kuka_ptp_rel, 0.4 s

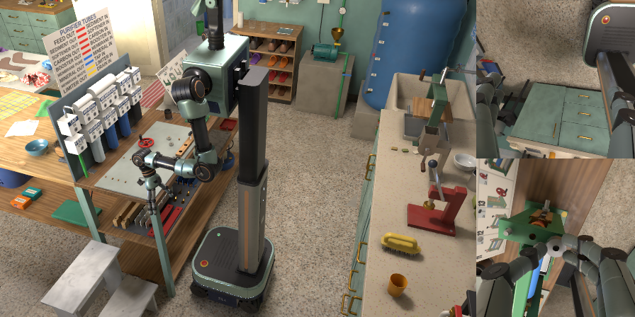R joints 21 60 49 54 -88 123, 402 -717 232, 0 0 -100, -92 -38 0, 18, tips 0 -19 146, 12 16 147, -12 16 146. L joints -20 8 109 -1 -111 90, 223 312 77, -36 17 -92, -5 -99 -16, 126, tips 0 75 145, 12 -74 147, -12 -74 147. Torso joints 934. Base. Camera -515 1336 1293, 27 -74 -62, -94 -33 -1

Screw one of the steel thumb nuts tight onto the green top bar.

R: PTP_REL {A1 1.08, A2 -0.35, A3 -1.13, A4 -0.86, A5 -0.18, A6 38.10}
R: GRIP(2.9)
R: SET_thumb({thumb_x 0.0, thumb_y -2.2, thumb_z 1.2})
R: SET_index({index_x 0.0, index_y 1.2, index_z -0.6})
R: SET_middle({middle_x 0.0, middle_y 2.6, middle_z 1.0})
L: PTP_REL {A1 0.03, A2 -0.06, A3 0.00, A4 -0.08, A5 -0.04, A6 -0.03}
